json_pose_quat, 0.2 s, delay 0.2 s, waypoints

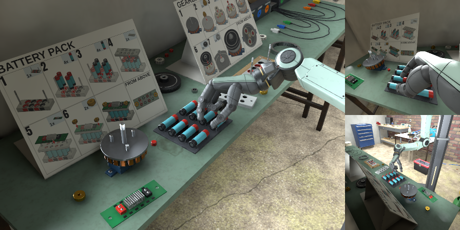R 226 409 66, -57 41 -71, 53 85 7, 12, tips 19 34 149, 21 78 150, 8 52 89, -13 48 80. Base. Camera -537 393 642, 79 12 -60, 14 -99 -1
{"arm": {"position": [0.226, 0.409, 0.066], "rotation": [0.358, -0.240, -0.892, -0.136], "gripper": 0.012, "thumb": [0.019, 0.034, 0.149], "index": [0.021, 0.078, 0.150], "middle": [0.008, 0.052, 0.089], "ring": [-0.013, 0.048, 0.080]}, "base": [0.000, 0.000, 0.000]}

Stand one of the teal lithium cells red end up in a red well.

{"arm": {"position": [0.218, 0.413, 0.049], "thumb": [0.019, 0.033, 0.149]}}
